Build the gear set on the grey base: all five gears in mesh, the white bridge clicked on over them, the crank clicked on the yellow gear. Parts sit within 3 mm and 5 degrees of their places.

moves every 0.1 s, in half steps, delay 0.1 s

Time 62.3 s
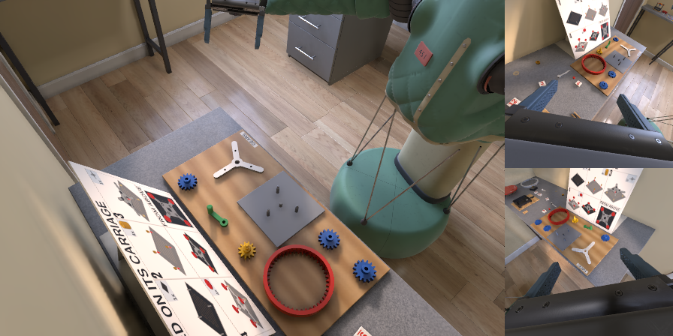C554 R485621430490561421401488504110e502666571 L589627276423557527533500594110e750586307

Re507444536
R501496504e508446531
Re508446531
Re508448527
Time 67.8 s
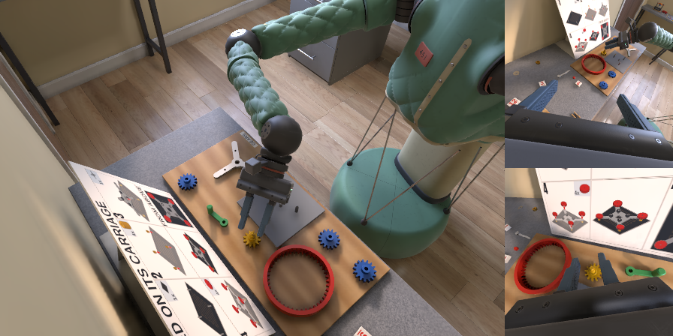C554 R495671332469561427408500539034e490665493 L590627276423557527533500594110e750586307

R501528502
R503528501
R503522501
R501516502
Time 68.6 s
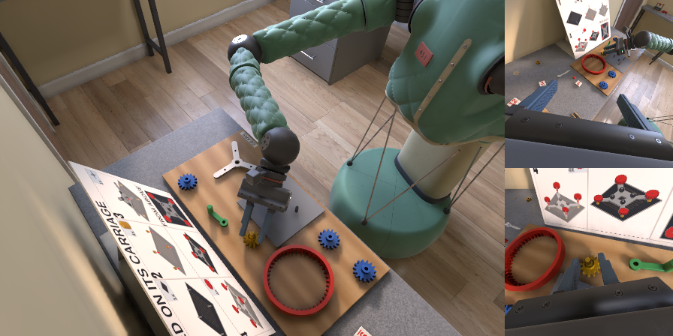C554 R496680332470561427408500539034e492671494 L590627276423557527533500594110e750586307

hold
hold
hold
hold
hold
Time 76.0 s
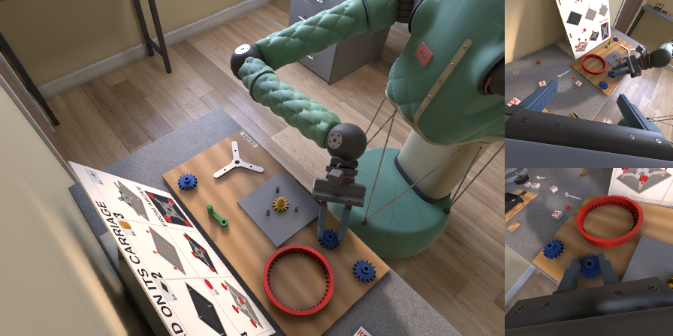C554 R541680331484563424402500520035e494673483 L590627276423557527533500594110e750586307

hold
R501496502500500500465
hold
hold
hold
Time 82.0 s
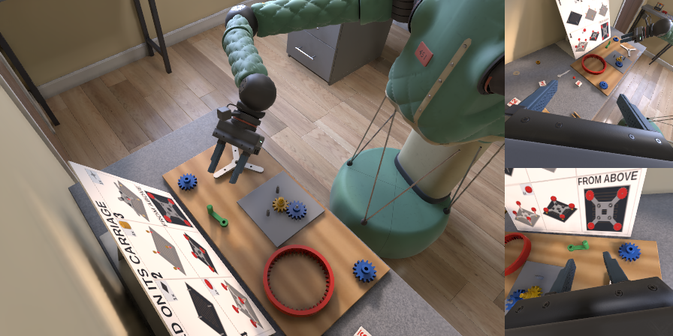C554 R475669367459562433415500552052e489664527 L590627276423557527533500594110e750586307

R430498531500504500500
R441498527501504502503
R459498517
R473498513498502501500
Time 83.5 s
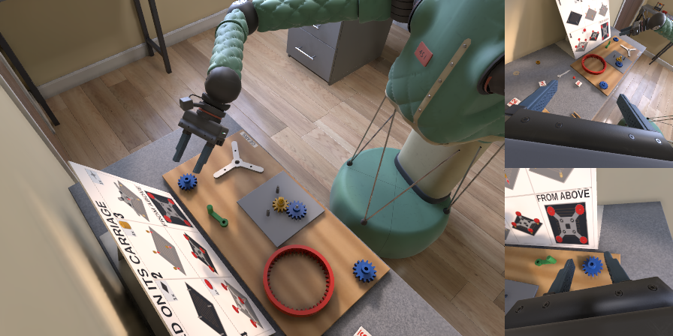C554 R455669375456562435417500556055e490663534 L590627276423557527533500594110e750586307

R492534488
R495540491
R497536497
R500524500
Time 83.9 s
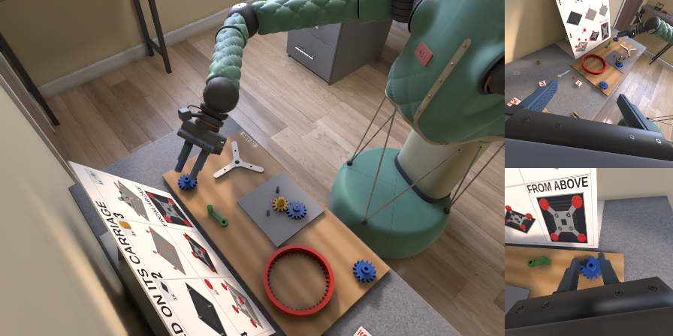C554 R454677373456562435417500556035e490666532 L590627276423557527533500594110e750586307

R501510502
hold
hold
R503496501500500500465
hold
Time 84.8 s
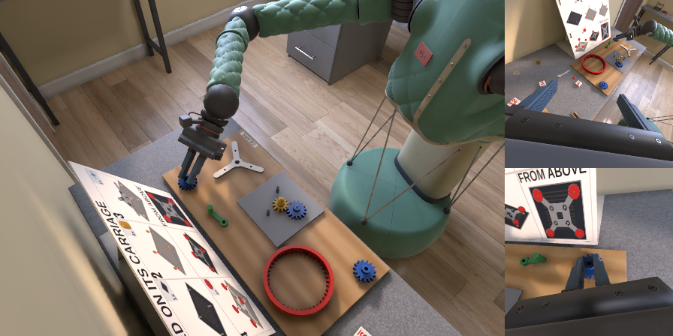C554 R453680372456562435417500556017e490668532 L590627276423557527533500594110e750586307

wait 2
R501476504
R503452503
R521430500e489464487
R542426495
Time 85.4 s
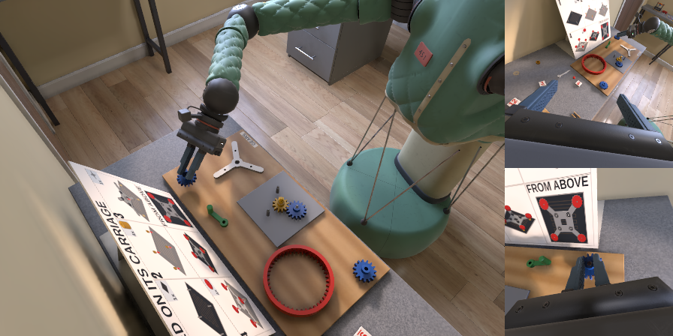C554 R454674372456562435417500556017e490666532 L590627276423557527533500594110e750586307

R570446490500498500500
R595476489
R607492487500498500500
R608496485500498500500e498504467
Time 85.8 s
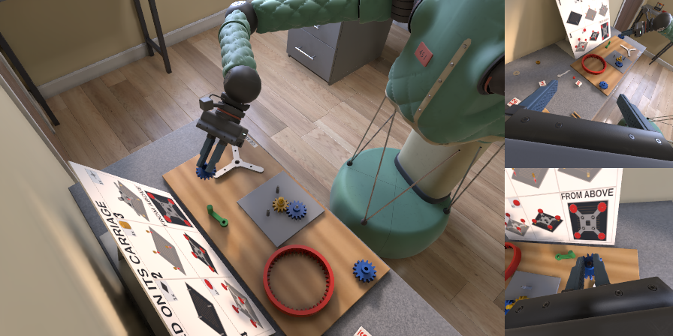C554 R470665370457562434417500555017e489662529 L590627276423557527533500594110e750586307

R610496484
R609496487500498500500
R603498486500496500500
R594500487
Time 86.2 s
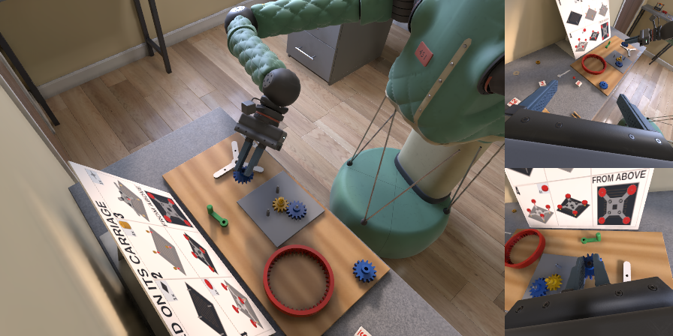C554 R493665367458562434416500554017e488663523 L590627276423557527533500594110e750586307

R577504490e501508462
R567508493e501508464
R547506496e500508475
R531506499
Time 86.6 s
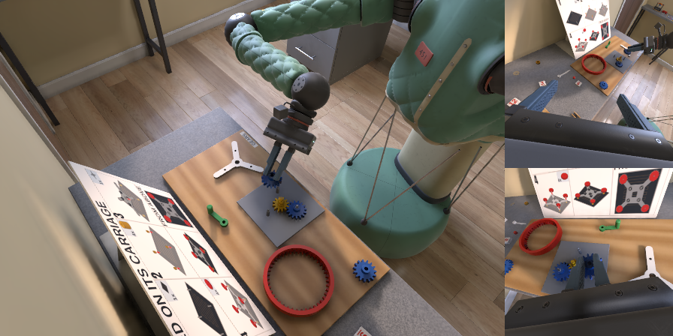C554 R509667365458562433415500553017e489665516 L590627276423557527533500594110e750586307

R515500502
hold
R501498502
hold
hold
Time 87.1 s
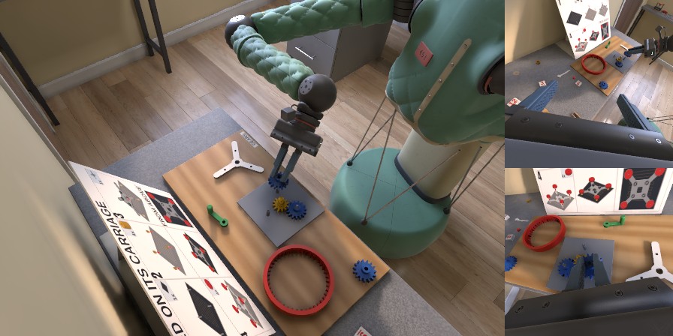C554 R512668364458562433415500553017e489666513 L590627276423557527533500594110e750586307

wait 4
R501508502
R501520502
R501524502
R501520502
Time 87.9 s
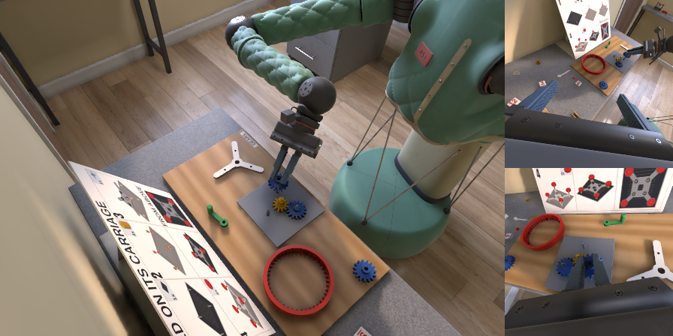C554 R511670364458562433415500553017e489667514 L590627276423557527533500594110e750586307

R503516501
R503516501
R503516501
R501516502
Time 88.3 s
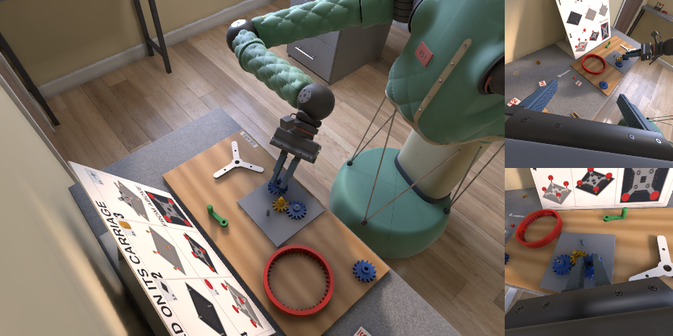C554 R512674364458562433415500553017e490670514 L590627276423557527533500594110e750586307

R501514504
R501512504
R501506502
hold
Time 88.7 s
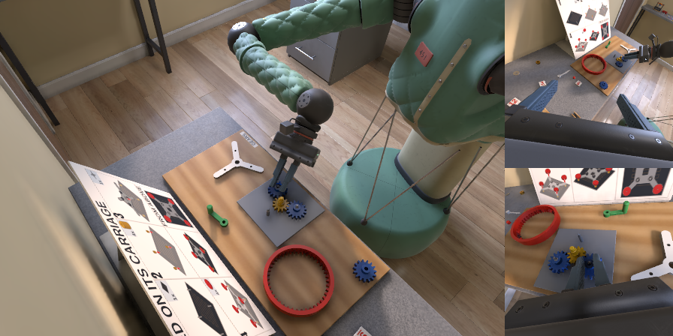C554 R512678364458562433415500553017e491673515 L590627276423557527533500594110e750586307

hold
hold
R501498502500500500510
hold
hold
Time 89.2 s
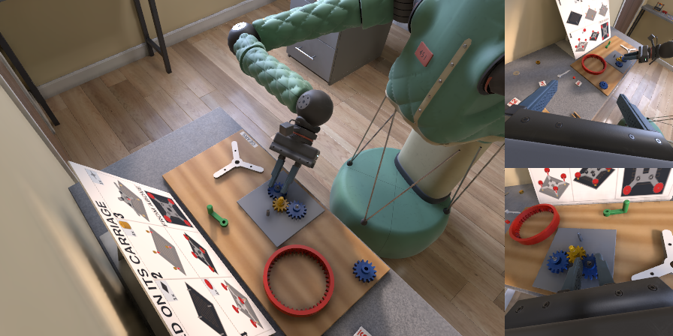C554 R511679364458562433415500553027e491673515 L590627276423557527533500594110e750586307

hold
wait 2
R503474503e496486493
R506452498500500500503e491470484
R524442478500494500500e492466456
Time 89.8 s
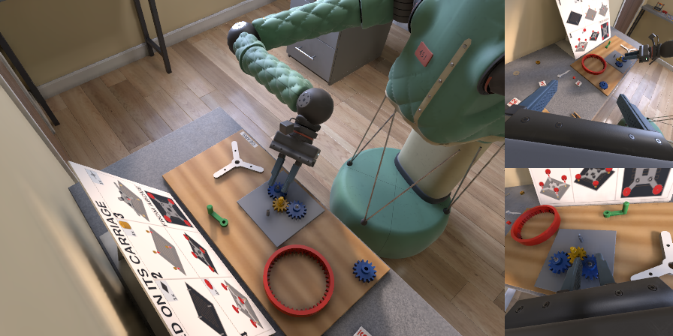C554 R512676364458562433415500553027e490672515 L590627276423557527533500594110e750586307

R548452451502488499509e495472430
R568470430502484499500e500482412
R578490423502482499505e507494403
R580500422502480499500e512500406
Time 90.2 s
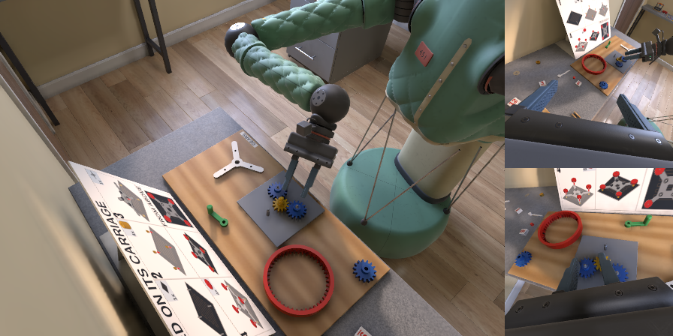C554 R522668353464563431411499545041e489666503 L590627276423557527533500594110e750586307

R582498420502480499505e515498403
R581498418501480497500e519498402
R584502419503480497505e522498403
R579502425504480499500
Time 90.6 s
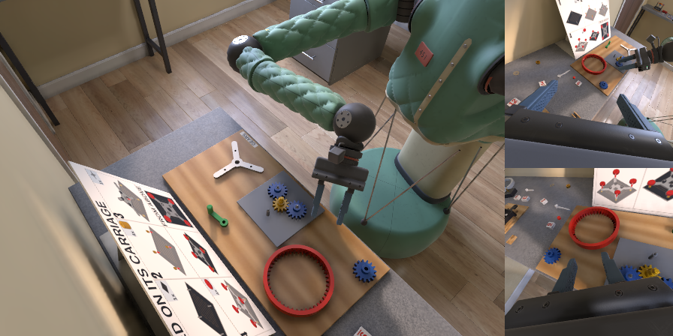C554 R539669335475565428405500532051e492665483 L590627276423557527533500594110e750586307

R573498431502482499503
R563498440502484499500
R552498452500488500500
R536498468500492500500
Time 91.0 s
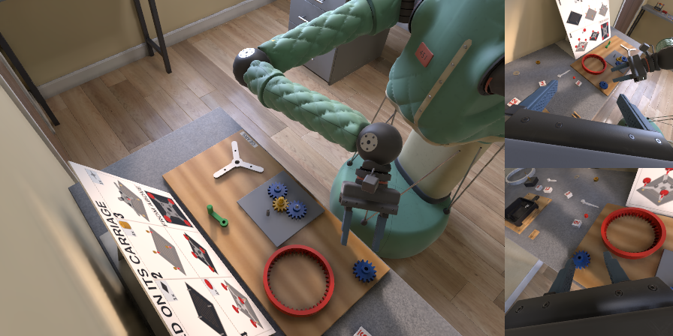C554 R554670321485567427402499520054e497664466 L590627276423557527533500594110e750586307

R524498478499494498500
R512496490
R504498499500498500500
R501498504
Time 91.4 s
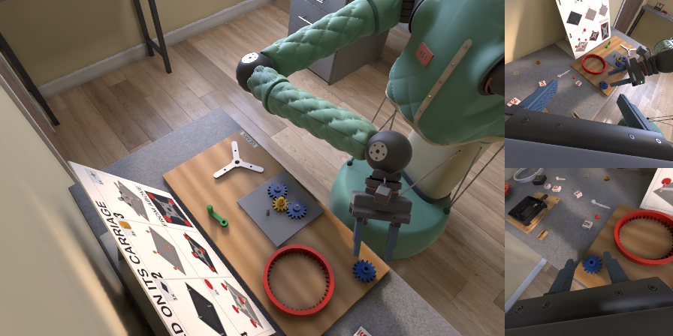C554 R558670316488567427401500517054e500664460 L590627276423557527533500594110e750586307

hold
hold
R501496502
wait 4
R500508494500500500490
R498520486500500500481
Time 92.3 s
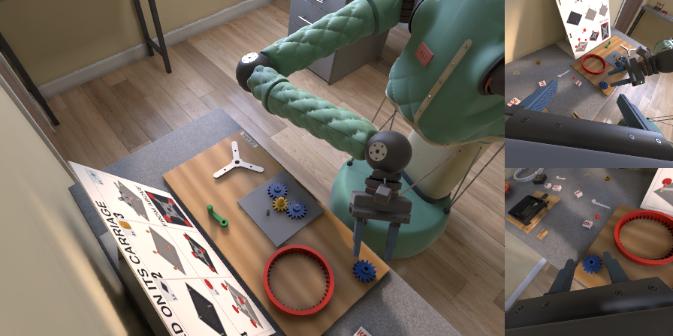C554 R558670316488567427401500516054e500664460 L590627276423557527533500594110e750586307

R499534484
R498538488e510524493
R500534494e506518498
R500524500498500501500
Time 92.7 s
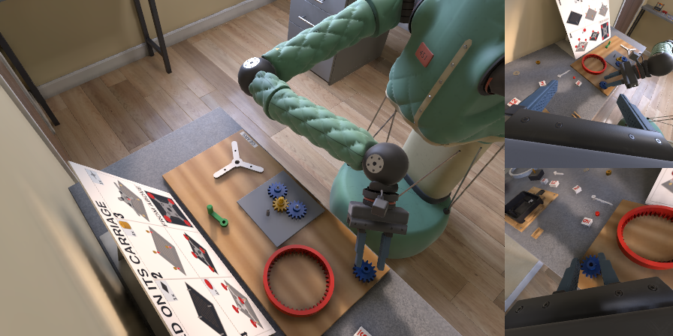C554 R558677313488567427401500516035e501667459 L590627276423557527533500594110e750586307

R501512502
hold
hold
R501496504500500500466
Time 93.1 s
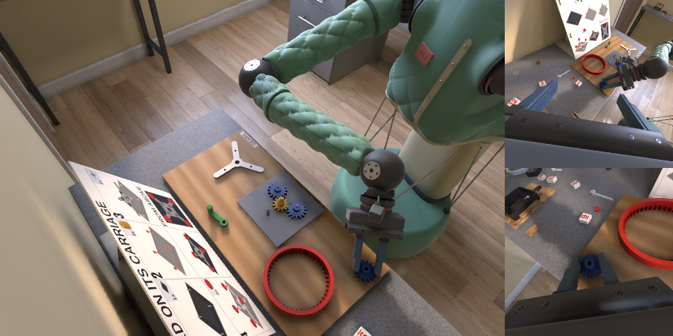C554 R558681313488567426401500516035e501669459 L590627276423557527533500594110e750586307

hold
R501496502
hold
hold
hold
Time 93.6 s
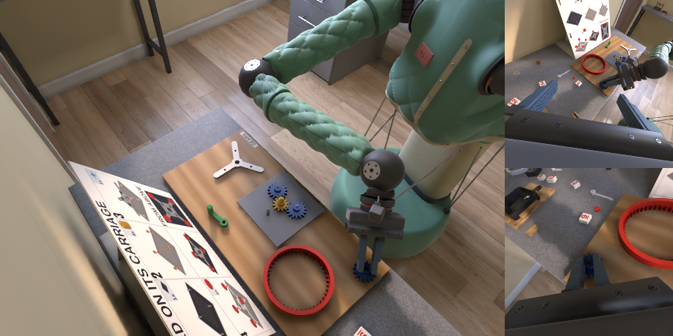C554 R558680313488567426401500516016e501669459 L590627276423557527533500594110e750586307

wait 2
R501474502
R497450505
R484430516500504500500
R461424529500508500500
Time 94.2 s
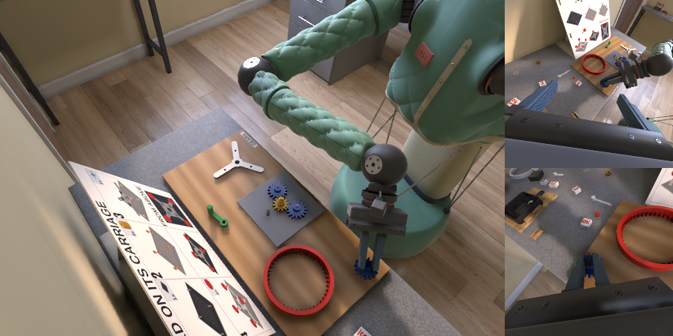C554 R557674313488567426401500516016e501667459 L590627276423557527533500594110e750586307

R435446548500512500500
R416476560500516500500
R405494566500518500500e474498571
R405496566500518500500e477500572
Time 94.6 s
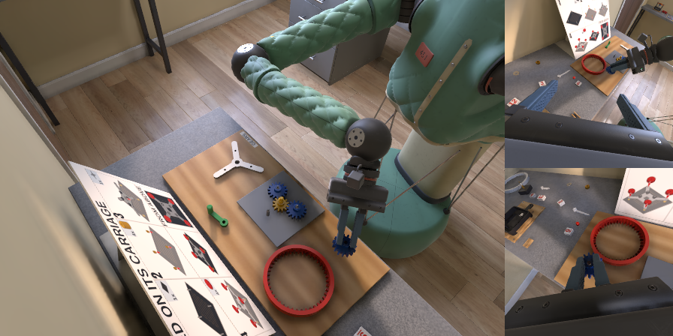C554 R542665323481567428403500526016e496662468 L590627276423557527533500594110e750586307

R407496565500518500500e479502574
R405498566500518500500e483504572
R411498564501516502500e486500567
R418500559501514502500e488502562
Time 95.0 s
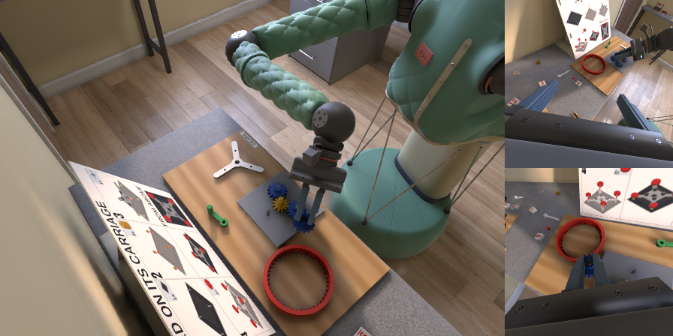C554 R522665336472567431407500538016e491661485 L590627276423557527533500594110e750586307

R428504552500512500500e492506555
R442506541e495508545
R461506529e498506532
R475506520
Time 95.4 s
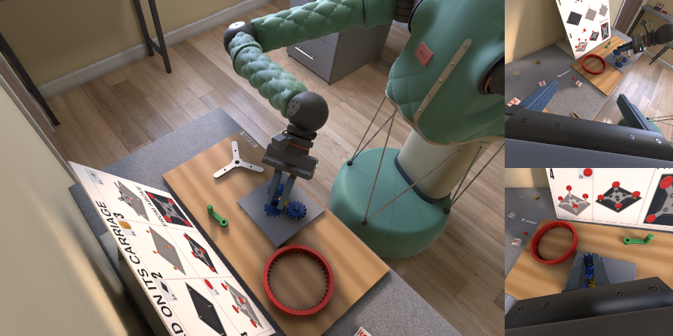C554 R508667346467567433410500544016e489662498 L590627276423557527533500594110e750586307

R489502512
R495498506
hold
hold
hold
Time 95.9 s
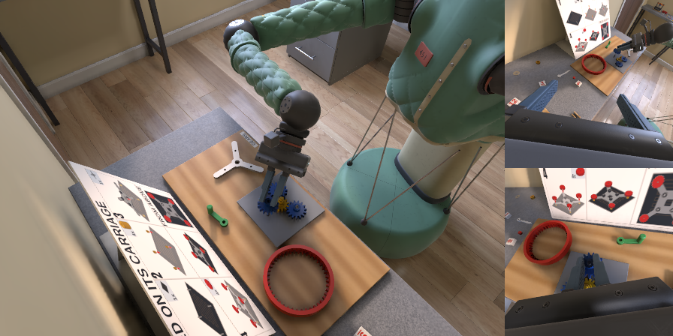C554 R505668348467567433410500544016e488662502 L590627276423557527533500594110e750586307

hold
hold
R503498501
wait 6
R501508504
R501520504
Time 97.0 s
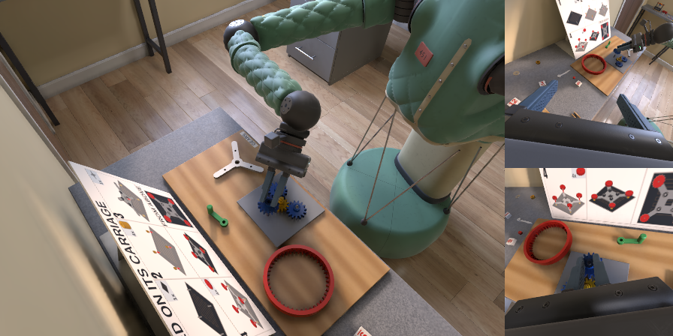C554 R505668348467567433410500544016e489662502 L590627276423557527533500594110e750586307

R501524504
R503518503
R503516501
R501516502
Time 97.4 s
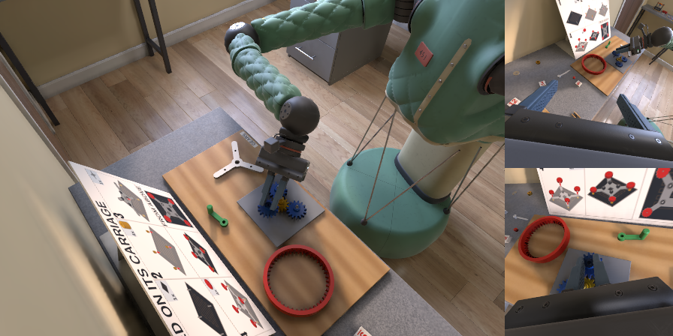C554 R505673348467567433410500544016e489666502 L590627276423557527533500594110e750586307

R501516502
R501516502
R501514502
R501512502
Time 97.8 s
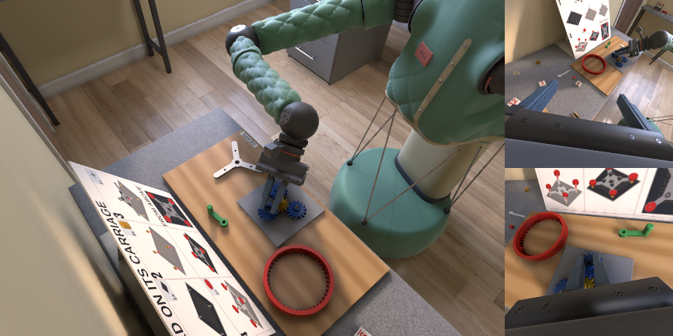C554 R505677348467567433410500544016e490668503 L590627276423557527533500594110e750586307

R503506503
hold
hold
R501496502
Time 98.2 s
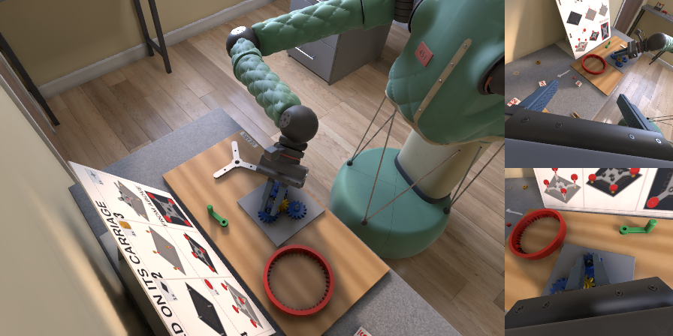C554 R505679348467567433410500544016e490669503 L590627276423557527533500594110e750586307

R501496502500502500510
hold
hold
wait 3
R501480502
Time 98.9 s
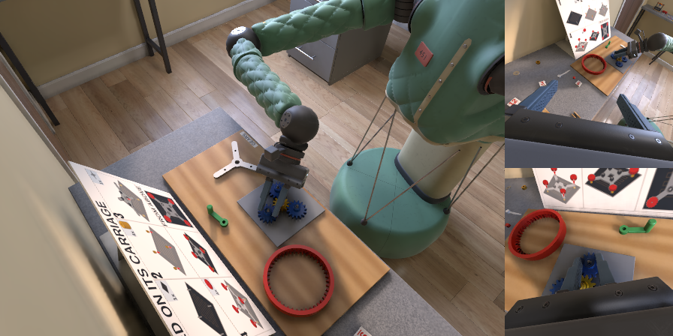C554 R505679348467567433411500545026e490669503 L590627276423557527533500594110e750586307

R502462499e494476489
R501446483498496501500
R500446460497494503504
R500466435495490504500
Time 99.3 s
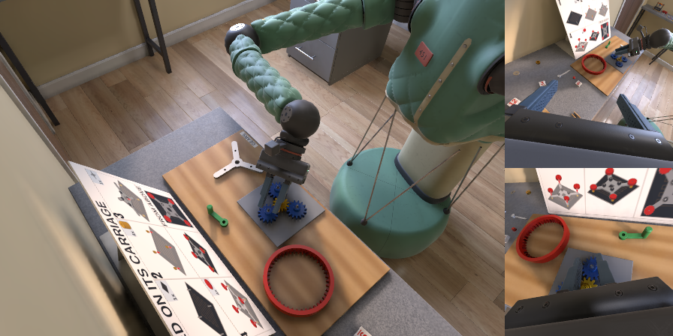C554 R505673346467566433410500544026e489665501 L590627276423557527533500594110e750586307

R499488418494488502506
R499502416494488502500
R499502425494490502500
R500500439494492502500e511502448
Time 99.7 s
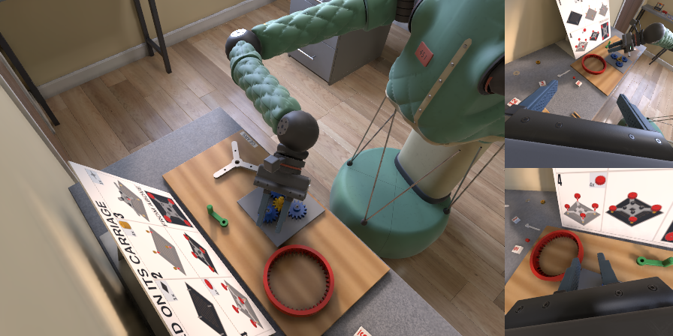C554 R505669330472564428407500537032e491664489 L590627276423557527533500594110e750586307

R501498451494494502500
R500498466496496501500
R502498479498496501500
R501496489
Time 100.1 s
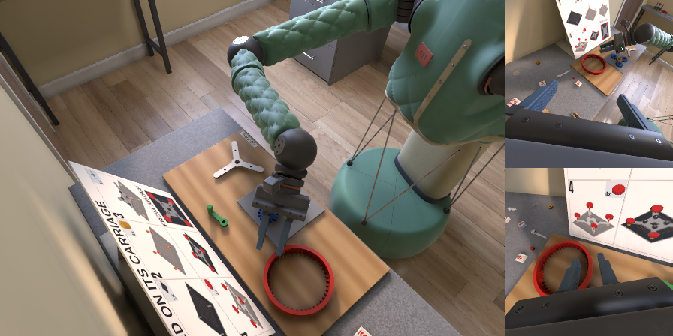C554 R505670319475561425405500532032e493664480 L590627276423557527533500594110e750586307

hold
hold
hold
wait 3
R498512492498500501496
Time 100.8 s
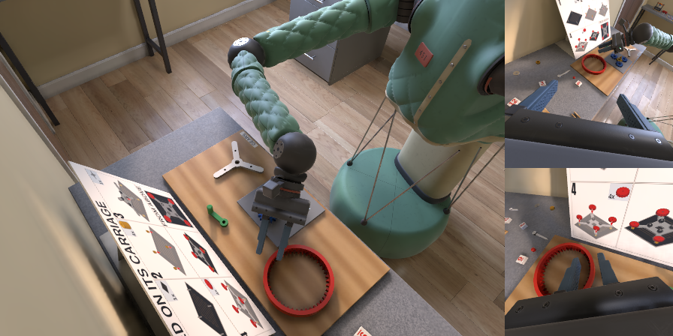C554 R505670317476561425405500531032e493664479 L590627276423557527533500594110e750586307

R493526483498500501494
R495538483
R496536489
R499530496
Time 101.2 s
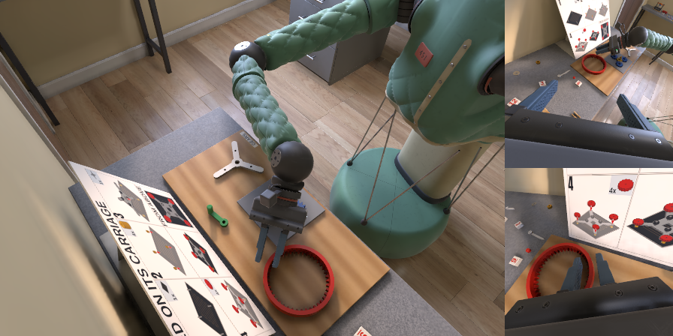C554 R504675314475561424405500531026e494667477 L590627276423557527533500594110e750586307

R500520500
R503510501
hold
hold
